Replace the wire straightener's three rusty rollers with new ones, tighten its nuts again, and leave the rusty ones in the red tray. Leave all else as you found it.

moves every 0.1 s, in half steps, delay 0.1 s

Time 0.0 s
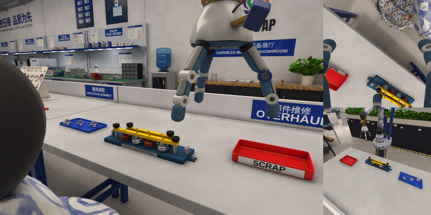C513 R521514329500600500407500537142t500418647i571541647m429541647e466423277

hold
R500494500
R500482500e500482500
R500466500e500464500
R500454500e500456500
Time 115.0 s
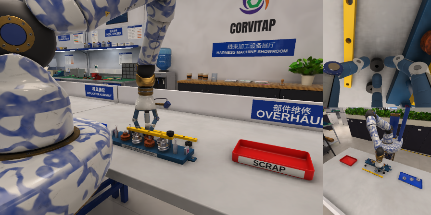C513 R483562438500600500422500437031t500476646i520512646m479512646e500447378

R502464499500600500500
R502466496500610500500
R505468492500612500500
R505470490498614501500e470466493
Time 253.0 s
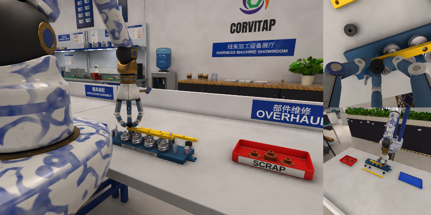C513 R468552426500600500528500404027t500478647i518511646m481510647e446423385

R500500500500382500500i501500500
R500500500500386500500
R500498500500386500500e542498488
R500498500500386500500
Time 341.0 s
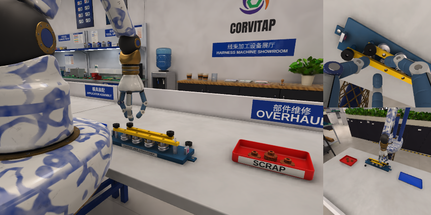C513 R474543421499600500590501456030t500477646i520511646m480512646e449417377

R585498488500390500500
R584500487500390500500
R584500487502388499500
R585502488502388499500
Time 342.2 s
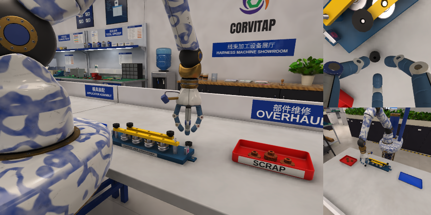C513 R523555415499600501514499599030t500477646i520511646m480512647e491431371

R503518501
hold
hold
R501514497t500497500i502502500m497501500
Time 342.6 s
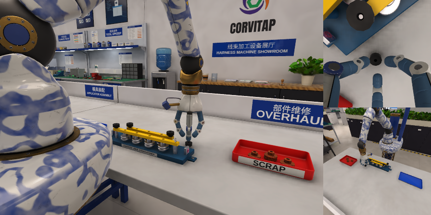C513 R523559415499600501514499599030t500477646i520511646m480512647e493434373

R503528493
R502532496
R500526500m499500500
hold
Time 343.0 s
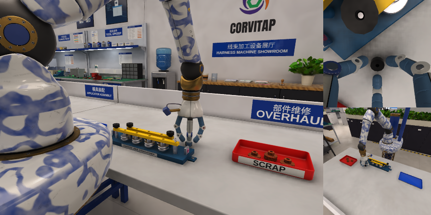C513 R524565414499600501514499599035t500474646i522513646m478513647e495437374

R499502498
R499500498
hold
Rt500502500i499499500m502499500
R500500500500498500500t500504500i497498500m504498500
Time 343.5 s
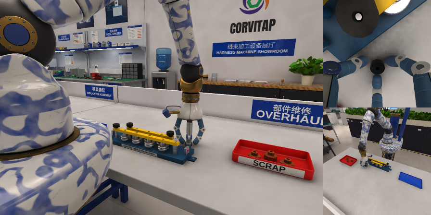C513 R524566414499600501514499599036t500474646i522513646m477513647e495438375

R500500500500496500500
R500500500500498500500t500504500i497498500m504497500
R500498500500502500500t500504501i497498501m504497500
Ri497498501m504497500
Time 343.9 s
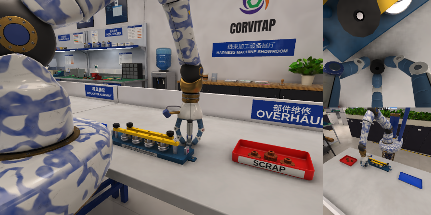C513 R524566414499600501512499599028t500478646i519511646m481511647e495438375

R500500500500498500500t500504500i496498500m504498500
R500500500500500500500t500506500i495497500m502499500
R500498500t500504498i495497497m505497497
R500488500500502500500t500510495i487493493m513493493
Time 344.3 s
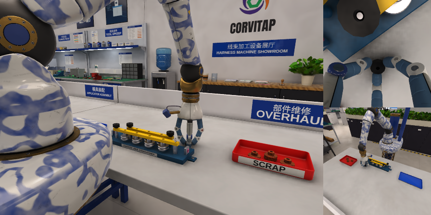C513 R524566414499600501513499599022t500482647i517510647m484509647e495438375

R500474500500492500500t500515492i480488488m520488488
R499462498500452500500t500516492i480488488m521488488
R498456497500410500500
R496450490500390500500m520489488
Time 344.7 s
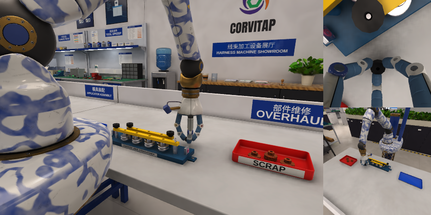C513 R523561414499600501499499600019t500483646i516509646m485508646e494435372

R493446485499384498500
R486448478499384498500
R481456470500386500500
R476470458500386500500
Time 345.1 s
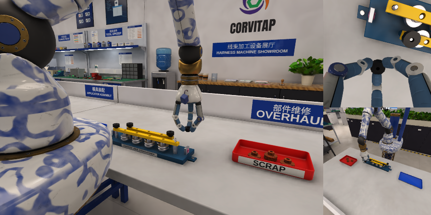C513 R522550411500600501424500565019t500483646i516509646m485508646e495428360

R472482452498384501500
R468494449498386501500
R468500449500386500500
R473502453500384500500
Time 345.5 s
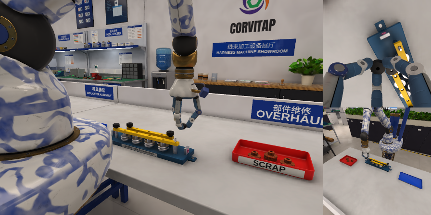C513 R516545401500600501401500485019t500483646i516509646m485508646e495424348

R478504462498386501500
R483510473498386501500e526516455
R488512481498394501500e540530451
R495506492500432500500e531526463
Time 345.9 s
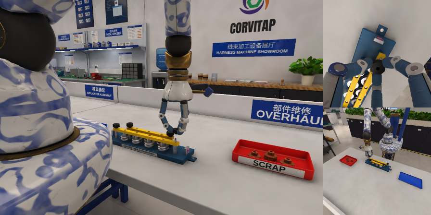C513 R511546393500600500447500415019t500483646i516509646m485508646e498424338

hold
R498500501
hold
hold
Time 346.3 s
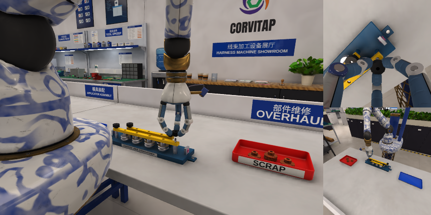C513 R510547392501600500475501403019t500483646i516509646m485508646e502427333

R500504500i480490488
R500510500
R501512502
R501512502
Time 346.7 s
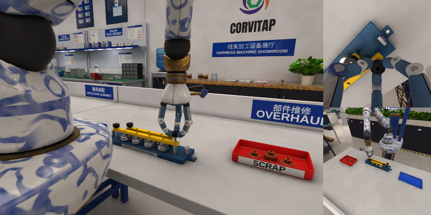C513 R510548391500600500475500403019t500483646i516509646m485508646e502428334

R498514501
R499516498
Ri481489489m521490488
R499504498
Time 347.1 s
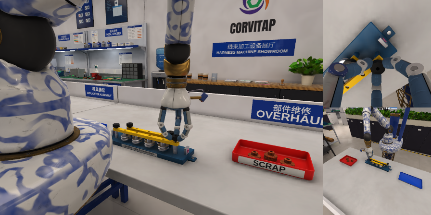C513 R511551392500600501475501403019t500483646i515509646m485507646e504430335

hold
hold
R499504498500548500500
R499504498500596500500
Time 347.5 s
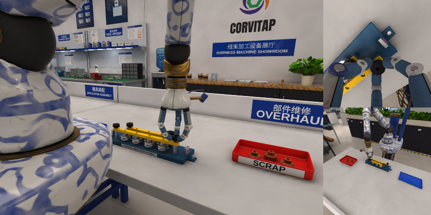C513 R511551392500600501470501405019t500483646i516509646m485508646e504430335

R500504500500614500500
R500504500499618503500i480492489
R500504500501618502500
R499502498500618500500i479494489m519488488
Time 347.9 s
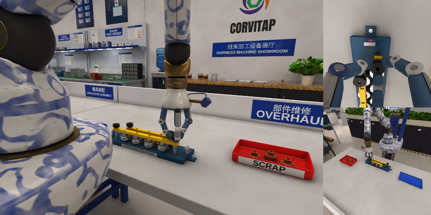C513 R511551392500600501409500459018t500483646i517507646m486509646e499425341

R499502498498618501500
R498504501498618501500
R498502501500618500500
R498502501500618500500
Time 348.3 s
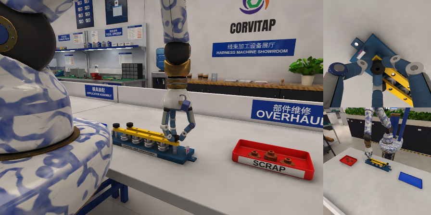C513 R511551392500600500410500543018t500483646i516508646m486509646e493422348

R498502501501618502500i479494489m518487488
R498502501501616502500
R498502501500616500500
R499502503500618500500
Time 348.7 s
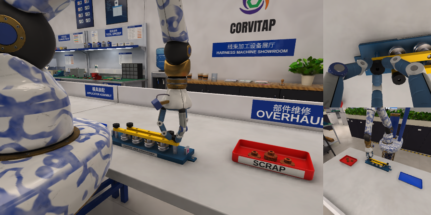C513 R510551391500600501475499597018t500483646i516508646m485509646e487420354

R499502503500618500500
R499502503501618502500
R501502502501618502500t500515492i480494490
R501502502500618500500
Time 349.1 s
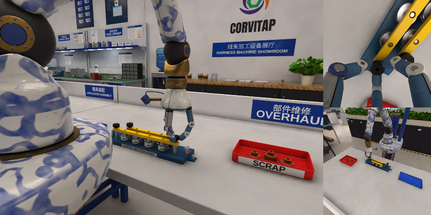C513 R510552392500600501558500581019t500483646i515509646m484508646e482419360

R501502502500618500500
R501502502500616500500
R501502502500618500500
R503502501500618500500
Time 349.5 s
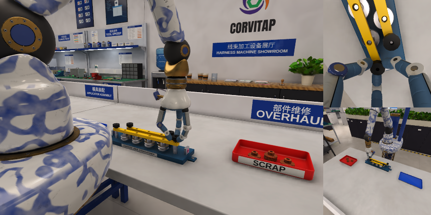C513 R510552392500600500600500508019t500483646i515509646m484508646e477419366

R503502501500616500500
R502502499500616500500e483504522
R502502499500620500500
R502502499500618500500
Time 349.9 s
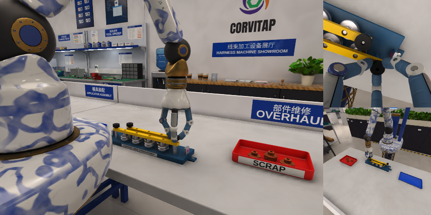C513 R510552392499600500570501429019t500483646i515509646m484508646e473420372

R500502500500616500500
R499502498500618500500
R499502498500618500500
R499502498500618500500
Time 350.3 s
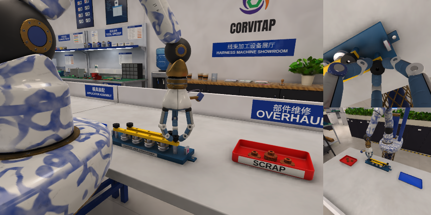C513 R510552392499600501491501400019t500483646i515509646m484508646e468422377

R499502498500618500500
R499502498500610500500
R497502499500568500500m521489488
R498502501500526500500
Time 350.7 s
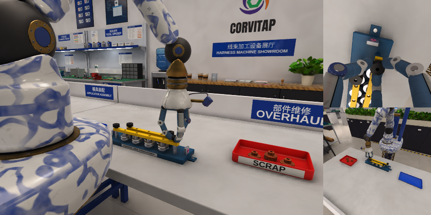C513 R510552392499600501422500438019t500483646i515509646m484508646e462425384

hold
hold
R499498498500496500500t499511494i485495493m516491491
R498496497500494500500t500504498i495498498m506497497
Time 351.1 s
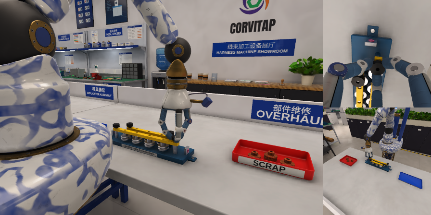C513 R510552392499600501419500442019t500483646i515509646m484508646e461425385

R498496497500492500500t500499500i501500500m500501500
R499498498500482500500i501501500m499501500
R499498498500444500500t500499500i502501500m499502500
R500498500500404500500t500499500i502502500m499502500
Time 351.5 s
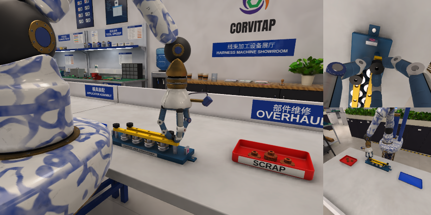C513 R510552392499600501427500431023t500480647i516510646m482509646e462424384

R500498500500384500500t500498499m498502500
R500500500499382498500
R500500500500382500500
R500500500500382500500
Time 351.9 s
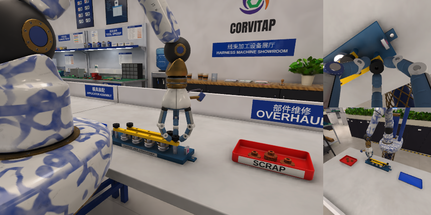C513 R510552392500600500504500400028t500478646i518511646m480511647e466422378

R500498500500382500500i501500500
R500498500500382500500t500499501
R500500500500382500500i502500500
R500500500500382500500m500501500
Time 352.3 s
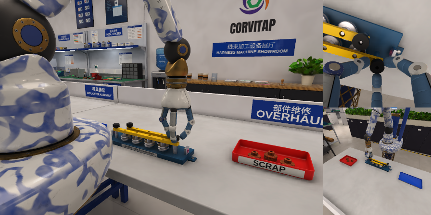C513 R510551392500600500580500440029t500478646i519511646m480511647e472420372

R500500500500384500500t500499500
R500498500500382500500
R500498500501382502500
R500500500500384500500
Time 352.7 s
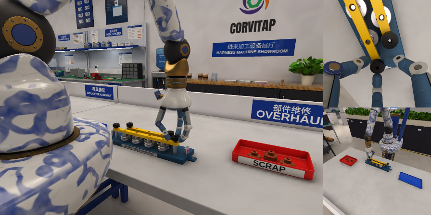C513 R510551392500600500597500525030t500476646i520511646m480512647e477419366

R500500500500382500500
R500500500500382500500
R502500499500382500500
R500500500500382500500
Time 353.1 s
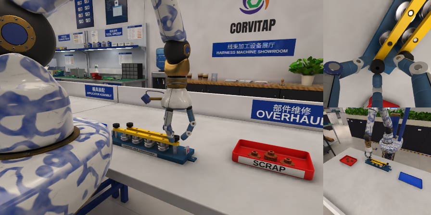C513 R510551392500600501542499591031t500476646i520511646m480512647e482419361

R500500500500380500500
R500500500500382500500
R500500500500382500500
R500500500500382500500
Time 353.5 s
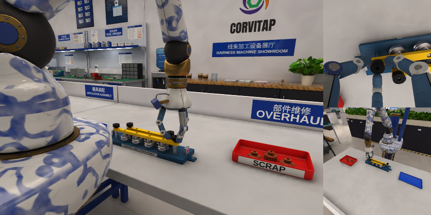C513 R510551392500600501456499590031t500476646i520511646m480512647e487420355

R500500500500382500500
R499500498500382500500
R500500500500382500500e530514465
R500500500500380500500
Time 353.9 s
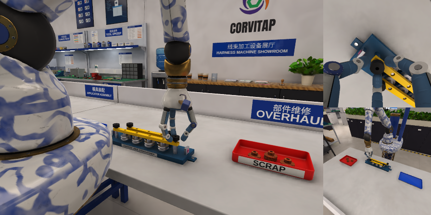C513 R510551391500600500402500522031t500476646i520511646m480512647e492421349

R500500500500382500500
R500500500502382499500
R500500500502380499500
R499500498500390500500
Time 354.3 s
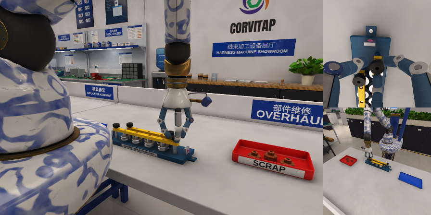C513 R511551392500600501422500437031t500476646i520511646m480512647e498425341

R500500500500432500500
hold
hold
hold
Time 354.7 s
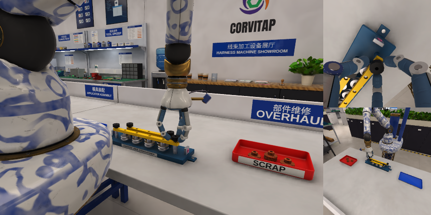C513 R511551392500600501454500411031t500476646i520511646m480512647e502428337

R499498498500498500500t500505500i496498500m504497500
R497498499500496500500
R498500501500500500500t500505500m504497500
R500500500500504500500i496498500m505497500
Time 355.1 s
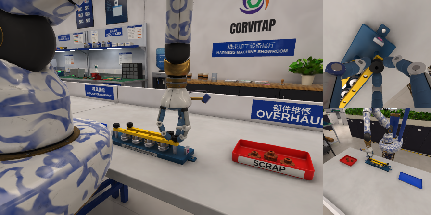C513 R510551391500600501455501411024t500480647i517510646m483510647e502428337

R500500500500506500500t500499500i499499500m501500500
R500500500500514500500t500506497i493496497m508495496
R500500500500554500500t500513494i486492492m515491491
R500500500500596500500t500517492i481489488m520488487
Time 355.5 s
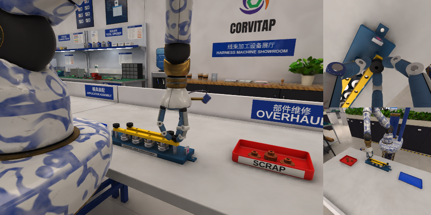C513 R510551391500600501446500416021t500481646i516509646m485509647e501427337

R500500500500614500500i482490489
R502498499500618500500m517488489
R502498499500618500500m517487489
R502498499500620500500
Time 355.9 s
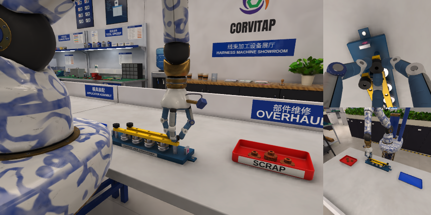C513 R510551392500600501401500485019t500482646i515509645m486510646e496423344

R502498499498620501500
R502498499498622501500
R501498497500620500500
R499498498500620500500
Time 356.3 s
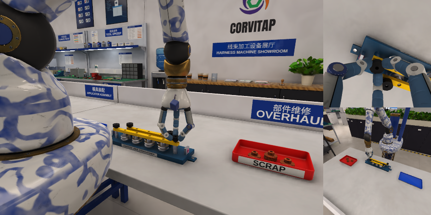C513 R510551392500600500427500568019t500482646i515509645m486510646e490421351

R501498497500620500500
R501498497500620500500i483489490m517486488
R499498498500620500500
R499498498501618502500
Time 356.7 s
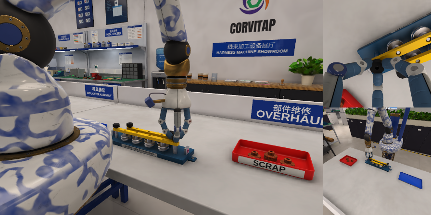C513 R510551392500600501508499600019t500483646i515509646m486510646e485419357

R499498498501620502500
R499498498500618500500
R499498498498618501500
R499498498500618500500
